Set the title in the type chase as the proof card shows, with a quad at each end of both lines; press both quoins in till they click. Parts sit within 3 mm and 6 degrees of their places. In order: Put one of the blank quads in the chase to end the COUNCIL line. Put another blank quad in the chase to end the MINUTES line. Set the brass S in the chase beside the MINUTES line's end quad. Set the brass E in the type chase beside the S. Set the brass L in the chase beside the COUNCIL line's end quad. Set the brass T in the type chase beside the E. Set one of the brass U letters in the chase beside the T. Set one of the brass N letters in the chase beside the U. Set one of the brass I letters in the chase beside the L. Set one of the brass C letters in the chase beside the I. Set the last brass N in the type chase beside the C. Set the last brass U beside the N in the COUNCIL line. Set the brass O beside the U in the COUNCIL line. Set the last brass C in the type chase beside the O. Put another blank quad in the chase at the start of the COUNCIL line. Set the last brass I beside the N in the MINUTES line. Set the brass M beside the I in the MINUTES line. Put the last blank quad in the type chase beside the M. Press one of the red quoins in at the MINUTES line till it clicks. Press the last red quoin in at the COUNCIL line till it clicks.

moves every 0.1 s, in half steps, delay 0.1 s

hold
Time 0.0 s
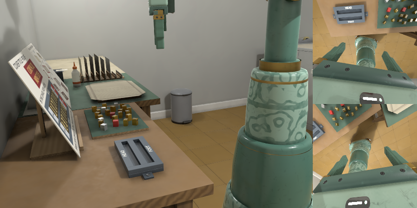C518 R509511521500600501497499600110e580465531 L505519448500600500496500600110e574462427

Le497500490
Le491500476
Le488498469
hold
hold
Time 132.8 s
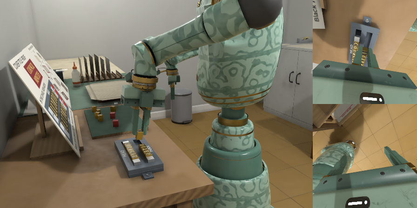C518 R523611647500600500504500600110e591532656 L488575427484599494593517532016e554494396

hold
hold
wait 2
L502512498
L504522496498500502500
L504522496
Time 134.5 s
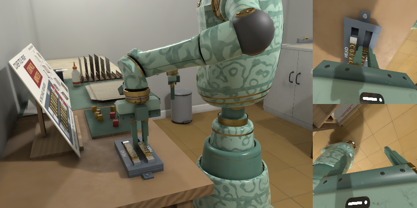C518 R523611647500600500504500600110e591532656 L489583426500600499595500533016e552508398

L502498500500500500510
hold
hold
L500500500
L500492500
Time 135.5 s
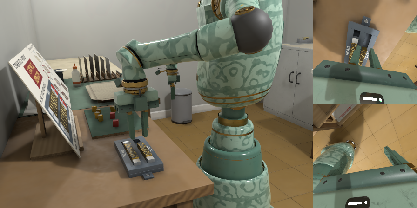C518 R523610647500600500504500600110e591531656 L486577432500600499589500546026e549510399

L440488611500434500500
L432490622500430502500
L432494626500430502500
L434496626500430502500
L435496628502428502500e405528595
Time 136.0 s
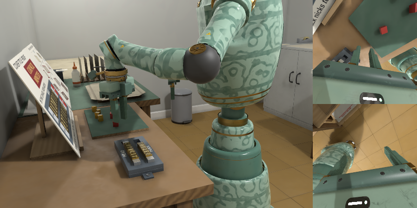C518 R523610647500600500504500600110e591532656 L468575464500600499544501590026e523527418

L434496626502428502500e411518601
L434502624502428502500e419508606
L434508624502428502500e428504614
L442512611502434502500e444502609
L453516591502440502500
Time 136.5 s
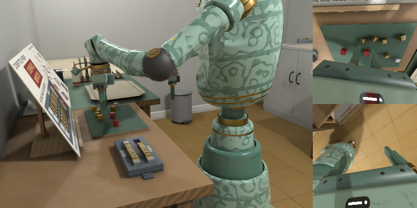C518 R523611647500600500504500600110e591532656 L450577497501600499480501598026e501530448

L469514560502456502500
L485510527502476502500
L496506506
L500502500
hold
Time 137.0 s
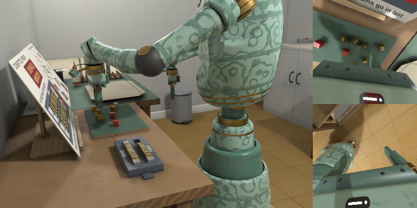C518 R523611647500600500504500600110e591531656 L445579505500600500460500592026e498529457

hold
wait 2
L500508498
L500514500500502500500
L502518500
L502520500
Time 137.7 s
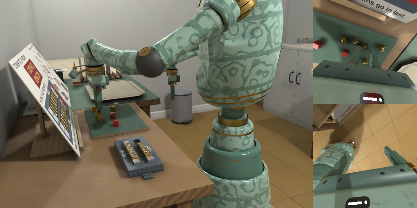C518 R523611647500600500504500600110e591531656 L445581505500600500461500592026e499530457

L500514500
L500506500500500500474
hold
hold
hold
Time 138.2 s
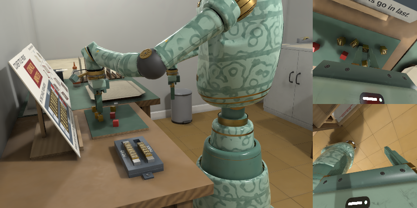C518 R523611647500600500504500600110e591531656 L445583505500600500461500592016e499531457

L500496500
L500482500
L502468500
L504464496500504502500
L507466486500510502500
L522472457498530502500
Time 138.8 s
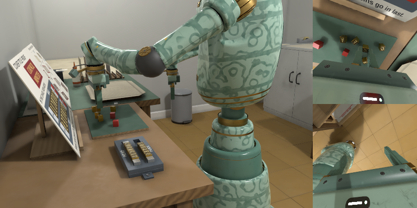C518 R523611647500600500504500600110e591531656 L446577505499600500463499593016e498529454

L538478428496550504500
L557486399496564504500e553508399
L568490378494572504500e572506386
L571494370492576504500e586498383
L573496368490576505500e596486387
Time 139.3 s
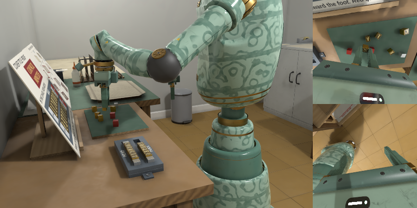C518 R523611647500600500504500600110e591532656 L459572480493600499516502599016e515529427

L573498368488576503500e607474394
L571500368488576503500
L571506368488574503500
L569512372486572503500
L558514393486568503500
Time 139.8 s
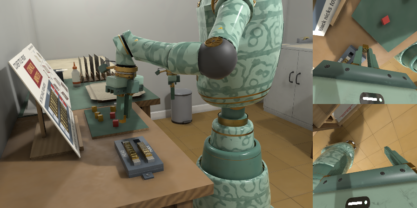C518 R523611647500600500504500600110e591531656 L479573445487599496576513564016e546514401

L544512422488558503500
L524508455494536500500
L509504482498514500500
hold
hold
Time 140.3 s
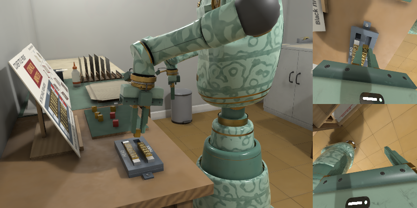C518 R523611647500600500504500600110e591532656 L487575430484598494593517532016e553497396

L500498500500500500500
hold
hold
L502512498
L504524498498500500500
L502522498
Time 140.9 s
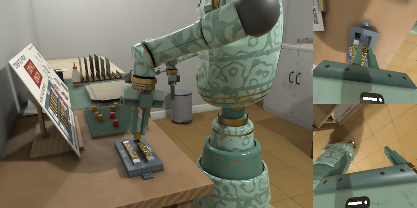C518 R523611647500600500504500600110e591531656 L487578430484598493593517532016e553499396

L502516500
L504510502
L506506502500498498500
L504506500503498488500
L500510498507500476500
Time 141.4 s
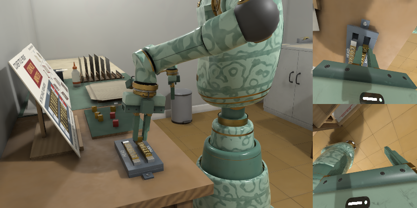C518 R523611647500600500504500600110e591531656 L488581430487599494593514533016e553503397

L500512498509502478500
L500510498505500486500
L500504500502500492500
hold
hold
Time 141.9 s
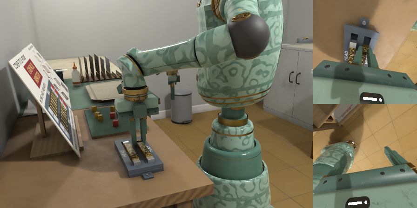C518 R523611647500600500504500600110e591531656 L488583429500600498594500533016e550510399

hold
L502500500502500500510
hold
hold
hold
L500492500
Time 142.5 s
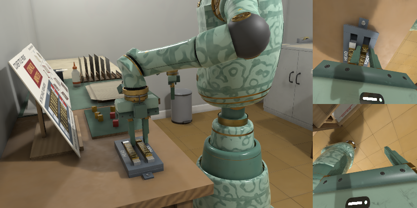C518 R523611647500600500504500600110e591531656 L488583429500600499595500533026e550510399

L500478500
L496470508500494500500
L491472524500486500500
L485480555500474500500
L475484589500462502500
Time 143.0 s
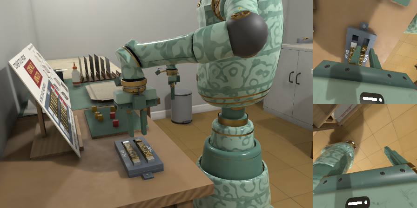C518 R523610647500600500504500600110e591531656 L486577435500600499590500543026e547511400

L464488616500452502500
L461492626500450500500
L461494630500450500500
L461496630500448502500
L461498630502448502500e413534589
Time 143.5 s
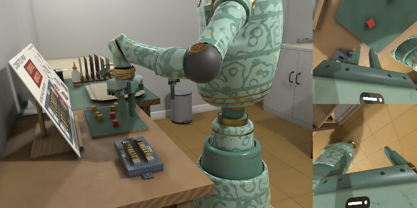C518 R523611647500600500504500600110e591531656 L475575469500600498562501579026e524527417

L461498630502448500500e419526596
L463498632502448500500e423514602
L463498632502448502500e429506606
L463502630502448502500e440504609
L461508630502446502500e450502617
